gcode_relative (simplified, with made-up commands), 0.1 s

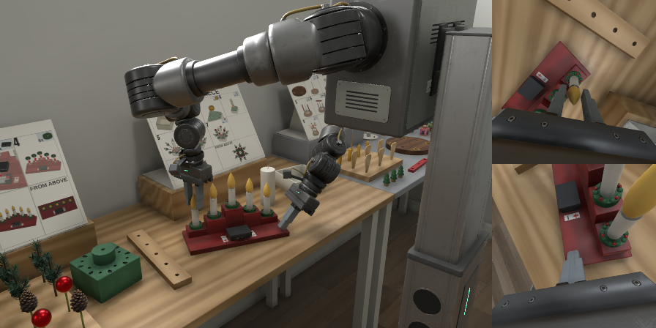R 326 55 812, 29 55 -78, 88 -48 0, 0. L 507 238 898, 0 0 -100, 100 7 0, 29. Base. Camera -339 942 1432, 63 -69 -36, -74 -67 -2

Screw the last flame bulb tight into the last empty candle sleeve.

T1 G91 G1 X0.0 Y0.0 Z0.0 A0.0 B0.0 C0.0 S0.1
T2 G91 G1 X0.0 Y0.0 Z0.0 A0.0 B0.0 C12.7 S29.4
